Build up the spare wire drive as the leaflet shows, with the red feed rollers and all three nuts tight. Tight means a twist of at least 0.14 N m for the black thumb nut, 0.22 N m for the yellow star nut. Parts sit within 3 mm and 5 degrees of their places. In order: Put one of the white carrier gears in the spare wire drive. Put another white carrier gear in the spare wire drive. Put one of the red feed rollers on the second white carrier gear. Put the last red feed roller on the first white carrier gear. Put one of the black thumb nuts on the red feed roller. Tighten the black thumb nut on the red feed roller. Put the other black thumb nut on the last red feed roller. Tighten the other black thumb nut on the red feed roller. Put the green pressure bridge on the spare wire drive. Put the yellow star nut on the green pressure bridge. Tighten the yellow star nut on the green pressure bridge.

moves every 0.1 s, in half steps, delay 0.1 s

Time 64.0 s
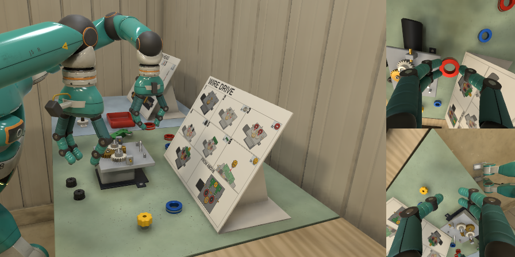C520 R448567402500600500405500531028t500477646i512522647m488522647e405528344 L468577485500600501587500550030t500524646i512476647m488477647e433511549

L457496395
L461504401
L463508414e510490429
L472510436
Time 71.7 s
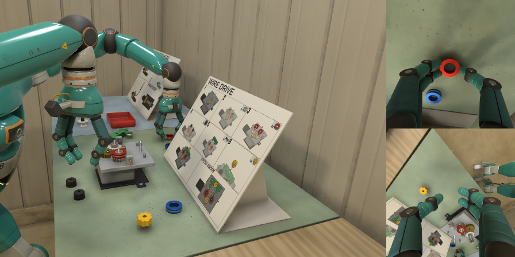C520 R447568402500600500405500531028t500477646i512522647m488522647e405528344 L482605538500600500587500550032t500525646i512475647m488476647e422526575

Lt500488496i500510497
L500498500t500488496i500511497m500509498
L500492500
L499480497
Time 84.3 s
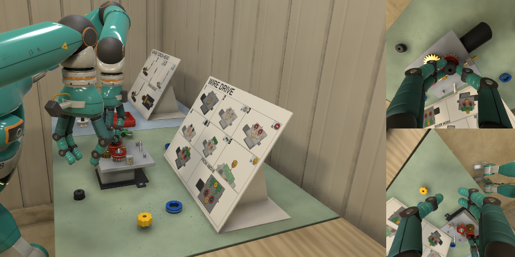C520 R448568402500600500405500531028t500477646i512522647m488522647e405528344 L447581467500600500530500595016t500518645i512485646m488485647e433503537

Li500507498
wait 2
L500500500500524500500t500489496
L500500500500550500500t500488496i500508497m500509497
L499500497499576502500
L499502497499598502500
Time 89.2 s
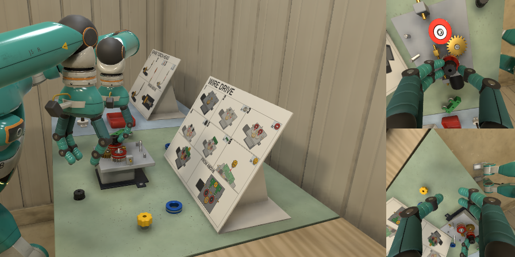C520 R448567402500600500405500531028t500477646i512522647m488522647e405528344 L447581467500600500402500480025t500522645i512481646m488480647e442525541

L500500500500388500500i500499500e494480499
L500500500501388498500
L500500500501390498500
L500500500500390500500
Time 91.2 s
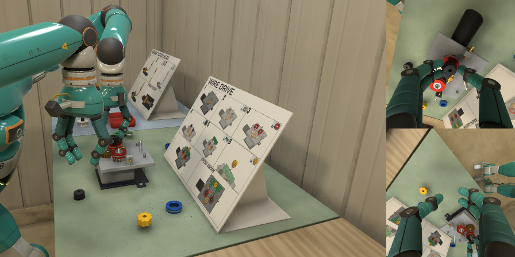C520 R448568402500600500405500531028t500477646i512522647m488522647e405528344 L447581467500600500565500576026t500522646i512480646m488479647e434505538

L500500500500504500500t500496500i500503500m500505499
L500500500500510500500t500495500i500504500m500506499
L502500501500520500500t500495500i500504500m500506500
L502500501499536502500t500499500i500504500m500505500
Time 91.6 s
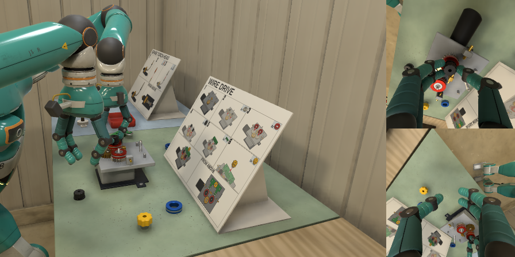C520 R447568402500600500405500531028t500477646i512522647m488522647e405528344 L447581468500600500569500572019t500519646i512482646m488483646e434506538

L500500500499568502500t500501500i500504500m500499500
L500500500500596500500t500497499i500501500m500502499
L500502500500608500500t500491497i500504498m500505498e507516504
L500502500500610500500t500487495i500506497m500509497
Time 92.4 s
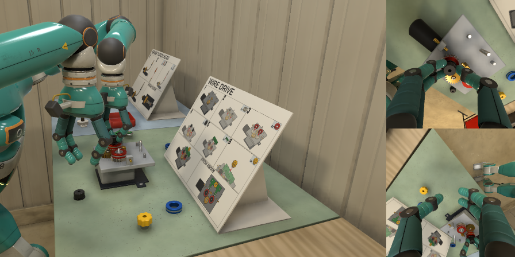C520 R448568402500600500405500531028t500477646i512522647m488522647e405528344 L447582467500600500582500443015t500517645i512485646m488484646e438514540

L497500501500610500500
L497500501499612502500
L497500501499612502500e504514505
L497500501500610500500
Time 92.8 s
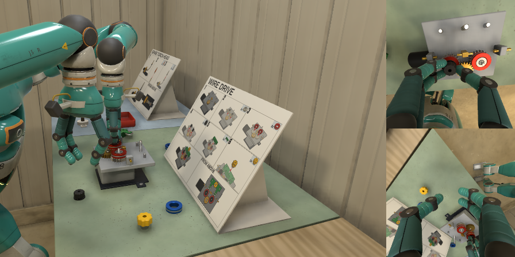C520 R448568402500600500405500531028t500477646i512522647m488522647e405528344 L447582467499600500512500401015t500517645i512485646m488485646e440518541

L497500501500610500500
L499500502500610500500
L499500502500610500500e504516505
L499500502500610500500
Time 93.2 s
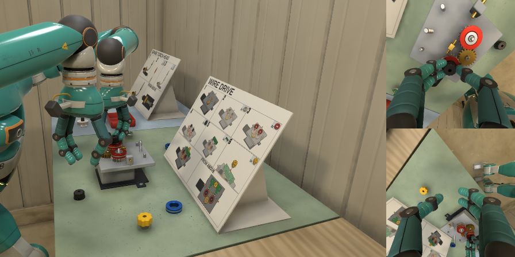C520 R448568402500600500405500531028t500477646i512522647m488522647e405528344 L447582467500600500434500425015t500517645i512485646m488485646e441522541

L499500502499610502500e504514502
L499500502499612502500
L499500502500612500500
L499500502498610499500e503512504
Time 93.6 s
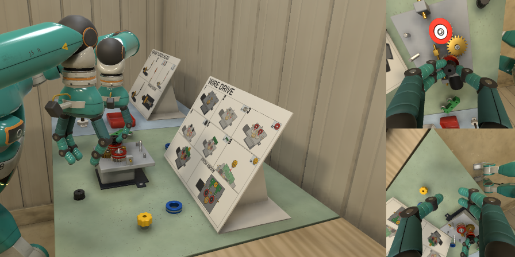C520 R448568402500600500405500531028t500477646i512522647m488522647e405529344 L447582467500600500400500499015t500517645i512485646m488484646e442525541

L501500503499610502500
L501500503499610502500
L502500501500610500500
L500500500500602500500e504512497
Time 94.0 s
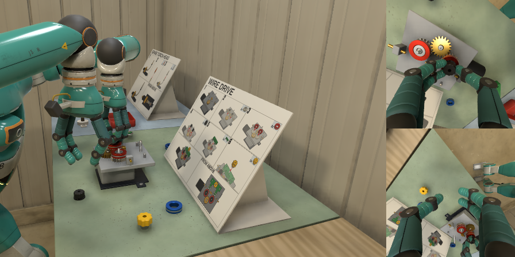C520 R447568402500600500405500531028t500477646i512522647m488522647e405528344 L447582468500600500433500574015t500517645i512484646m488484646e443529542

L500500500500564500500
L500500500500524500500t500490496i500506498m500508497
Lt500492497i500504499m500506498
hold
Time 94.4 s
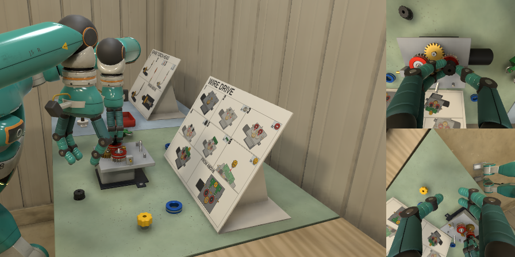C520 R448568402500600500405500531028t500477646i512522647m488522647e405528344 L447582468500600500466500594015t500517645i512484646m488484646e443531541

L500500500500498500500t500494498i500503499m500505499
L500500500500490500500t500498499i500501499m500502499
L500500500500474500500t500501500i500499500m500499500
L498500499500440500500t500502500i500498500m500498500e497488501
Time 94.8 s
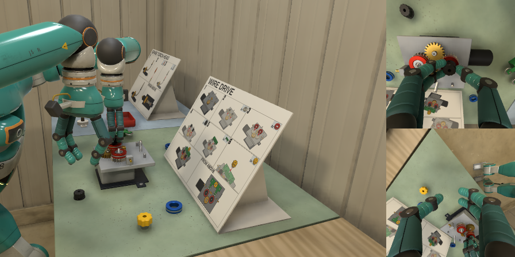C520 R447568402500600500405500531028t500477646i512522647m488522647e405528344 L447582468500600500461500592017t500517645i512484646m488483647e443531542

L498500499500406500500t500503500i500497500m500497500
L500500500500392500500t500503500i500497500
L500500500500388500500i500498500e497484501
L500500500502388501500m500499500
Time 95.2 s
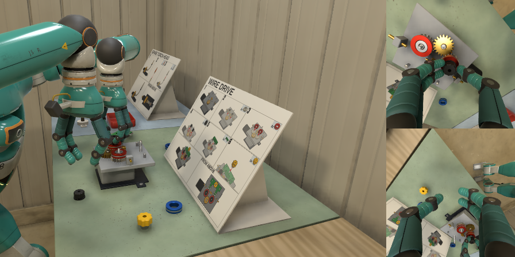C520 R447568402500600500405500531028t500477646i512522647m488522647e405529344 L447582468500600500411500545023t500521645i512481646m488480647e442528542

L500500500500388500500t500501500i500499500m500499500e495482502
L501502498500388500500
L500500500500390500500
L500502500500390500500i500499500e494480499
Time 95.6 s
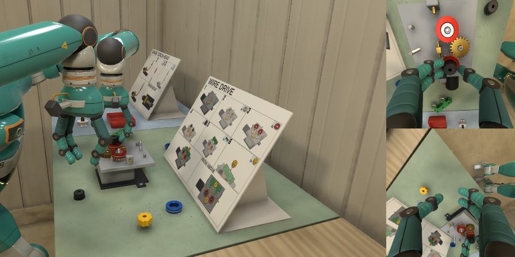C520 R447568402500600500405500531028t500477646i512522647m488522647e405528344 L447582467500600500407499463025t500522645i512480646m488479647e441524542

L500498500501388498500
L501498498503388499500
L501500498500388500500
L500500500500388500500e493480501
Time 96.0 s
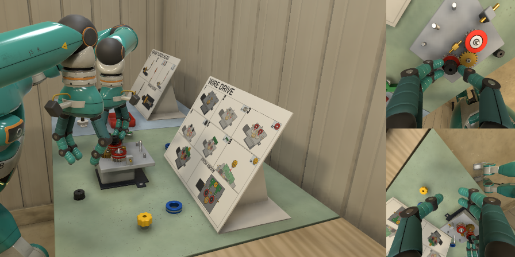C520 R447568402500600500405500531028t500477646i512522647m488522647e405528344 L447582467500600500467500406026t500522645i512479646m488479647e440521541

L502498501500388500500
L502500501500388500500
L500502500500390500500e493480496
L500500500503390499500
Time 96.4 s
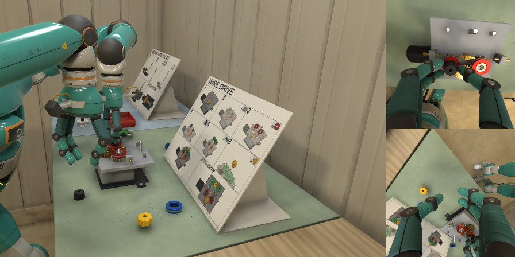C520 R447568402500600500405500531028t500477646i512522647m488522647e405528344 L447582467500600499549500413026t500522646i512479646m488479647e439517541

L500498500501388498500
L502500501500388500500e492482498
L501500503500388500500
L500500500500388500500
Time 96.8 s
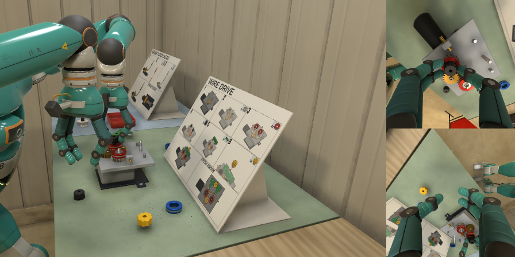C520 R447568402500600500405500531028t500477646i512522647m488522647e405528344 L447582467500600500598500480026t500522646i512479646m488479647e437513540

L500500500500388500500e489476495
L499500502500390500500
L500498500501398498500
L500500500500436500500
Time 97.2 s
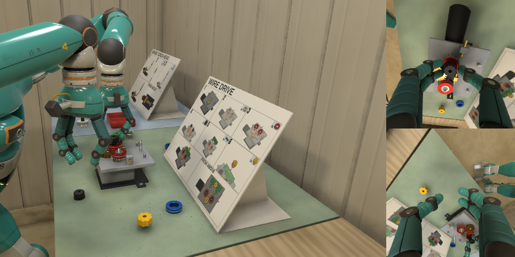C520 R447568402500600500405500531028t500477646i512522647m488522647e405529344 L447582468500600500580500559026t500522646i512479646m488479647e435508539

L500500500500476500500
hold
hold
L500500500500506500500t500496500i500504500m500504500
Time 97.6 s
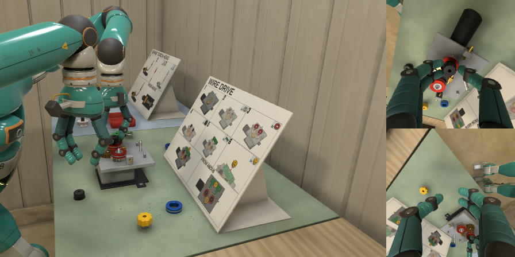C520 R448568402500600500405500531028t500477646i512522647m488522647e405528344 L447582468500600500567500574026t500522646i512479646m488479647e435506539

L500500500500512500500t500495500m500505500
L502500501500520500500t500495500i500504500m500505500
L502500501500536500500t500499500i500504500m500505500
L501502498500566500500i500501500m500500499
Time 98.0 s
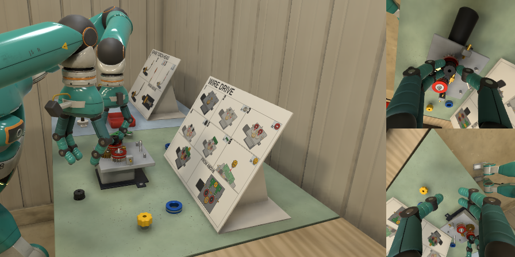C520 R448568402500600500405500531028t500477646i512522647m488522647e405528344 L447582468500600500576500565019t500519646i512482647m488482647e435507539

L501502498499594502500t500495498i500503499m500504498e508516502
L500500500501608503500t500490497i500506498m500506498
L500500500500610500500
L500500500500610500500t500491497
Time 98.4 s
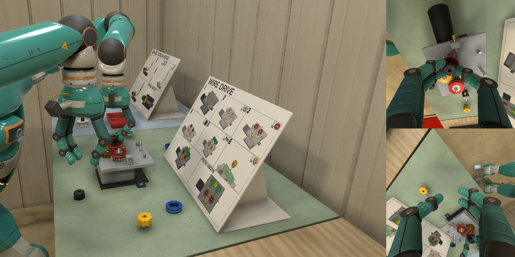C520 R448568402500600500405500531028t500477646i512522647m488522647e405528344 L447582467499600500600501499016t500517645i512484646m488484646e437510539

L497500501500610500500t500491496i500506497m500507497e505514503
L497500501500610500500t500489496i500507498m500509497
L497500501500610500500t500489495i500507497
L499500502499610502500i500506498
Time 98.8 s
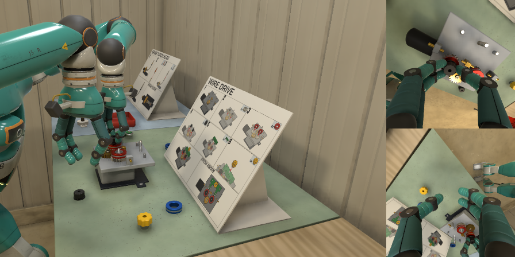C520 R448568402500600500405500531028t500477646i512522647m488522647e405528344 L447582467500600500567500425015t500517645i512485646m488485646e438515540

L499500502499610502500t500488495e505516503
L499500502500610500500
L497500501500610500500
L499500502500610500500e504512502
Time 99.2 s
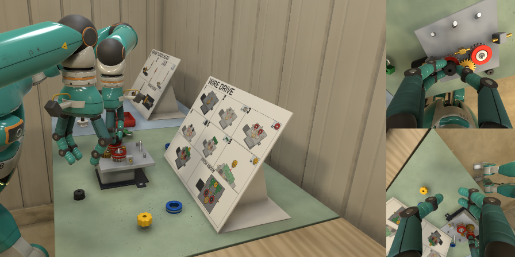C520 R447568402500600500405500531028t500477646i512522647m488522647e405528344 L447582467500600500489500401015t500517645i512485646m488485646e440519541

L499500502499610502500
L499500502499610502500
L499500502498610499500
L499500502498610499500e503512504
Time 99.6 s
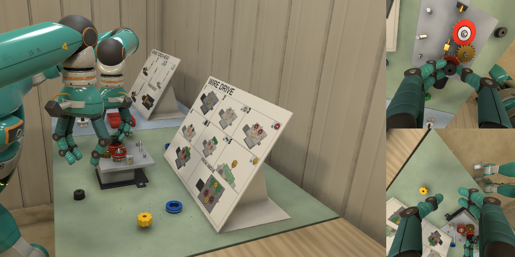C520 R448568402500600500405500531028t500477646i512522647m488522647e405529344 L447582467499600500419500442015t500517645i512485646m488485646e441523541

L499500502500610500500
L499500502500610500500
L501500503499610502500
L501500503499610502500e503514504
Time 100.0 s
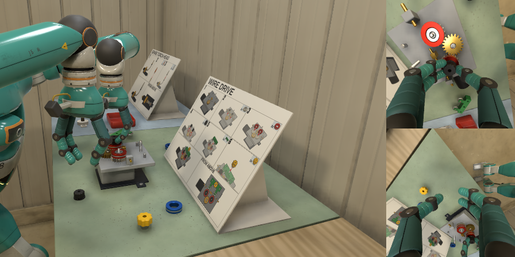C520 R448568402500600500405500531028t500477646i512522647m488522647e405528344 L447582468500600500402500522015t500517645i512484646m488485646e442526541

L500500500500610500500
L500500500500610500500
L500500500499602502500e504514497
L500500500500564500500
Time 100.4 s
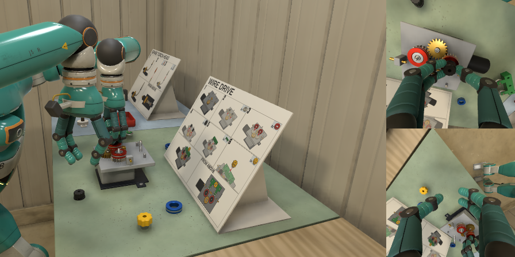C520 R448568402500600500405500531028t500477646i512522647m488522647e405528344 L447582468500600500450500587015t500517645i512484646m488485646e443530542

L500500500500522500500
hold
hold
L498500499500490500500t500492497i500505498m500506498
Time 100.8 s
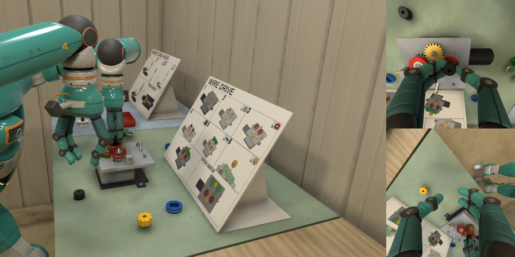C520 R448568402500600500405500531028t500477646i512522647m488522647e405528344 L447582468500600500467500594015t500517645i512484646m488485646e443531542

L498500499500474500500t500497499i500502499m500502499
L498500499500440500500t500501500i500499500m500499500
L498500499500408500500t500502500i500498500m500498500e496480500
L500500500502392501500t500503500i500496500m500497500
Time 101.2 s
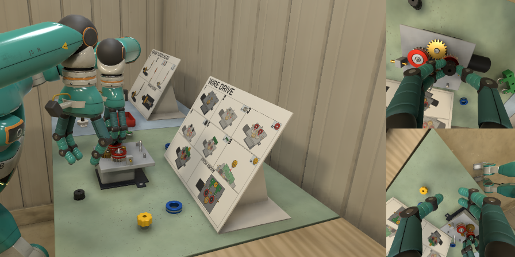C520 R448568402500600500405500531028t500477646i512522647m488522647e405528344 L447582468500600499438500578018t500518645i512484646m488483647e443530542

L500500500502388501500
L500500500501388498500t500502500
L500500500501390498500t500501500e496484500
L500500500500390500500m500499500
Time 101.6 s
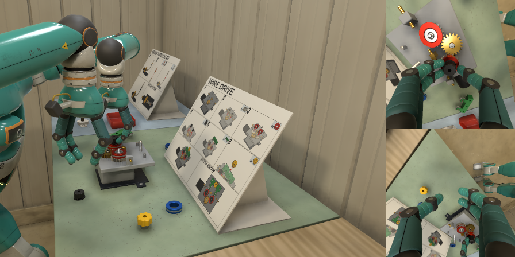C520 R448568402500600500405500531028t500477646i512522647m488522647e405528344 L447582468500600500400500506023t500521645i512480646m488481647e442527541

L500500500500388500500t500501500e495482497
L500500500500388500500i500499501m500499500
L500498500500388500500m500499500
L501498498501390498500e495480497
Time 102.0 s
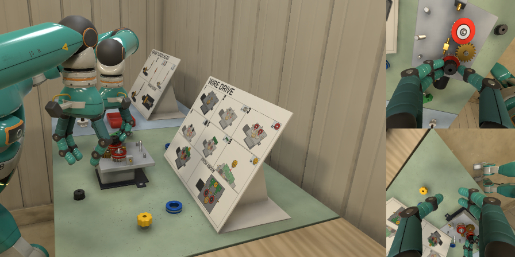C520 R448568402500600500405500531028t500477646i512522647m488522647e405529344 L447582468500600500430500429025t500522645i512479646m488480647e441523541

L501500498501390498500
L500500500500388500500e493478496
L500502500500388500500
L502500501500390500500
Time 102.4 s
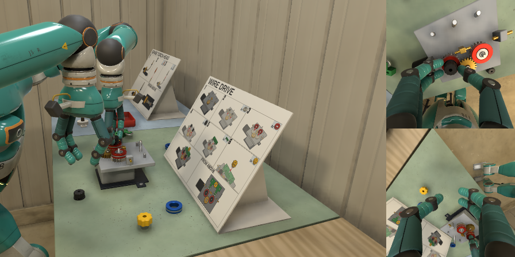C520 R448568402500600500405500531028t500477646i512522647m488522647e405528344 L447582467500600500507500400026t500522645i512479647m488479647e440519541

L502500501500390500500
L502500501500388500500e491476495
L500500500500388500500
L500498500500390500500
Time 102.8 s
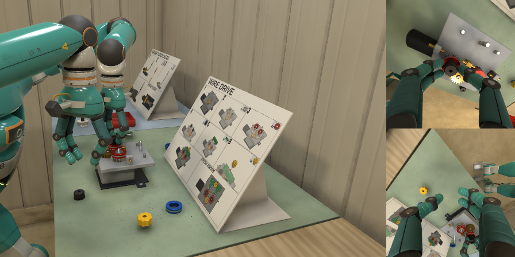C520 R448568402500600500405500531028t500477646i512522647m488522647e405529344 L447582467500600499580500439026t500522645i512479647m488479647e438515541

L502500501502390501500
L501500503502388501500e491478495
L499500502501388498500
L500498500501390498500
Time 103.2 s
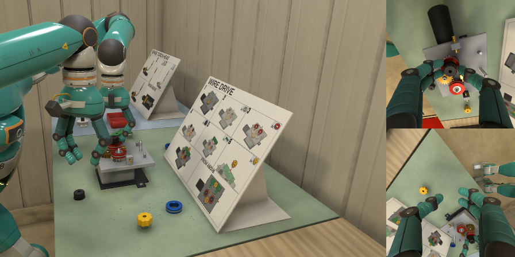C520 R448568402500600500405500531028t500477646i512522647m488522647e405528344 L447582468500600500598500520026t500522645i512479647m488479647e437511540

L500500500500398500500
L500500500500436500500
L500500500500478500500
hold
